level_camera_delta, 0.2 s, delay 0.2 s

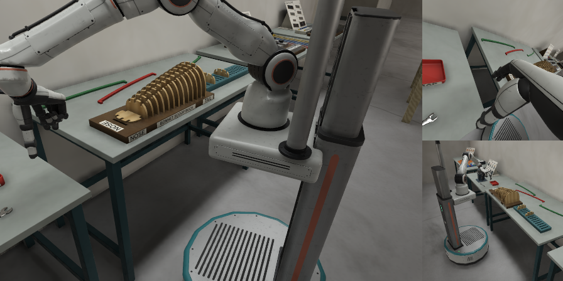R -479 464 747, -1 100 1, -15 -2 99, 136, tips 22 -12 176, 33 145 178, 9 145 178, -14 57 93, -31 55 84. Base. Camera 1381, 3 51 86, 100 -6 0

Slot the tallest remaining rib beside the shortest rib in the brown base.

R528500545500535501499t500500500i500500500m500500500r500500500l500501500 B500500500
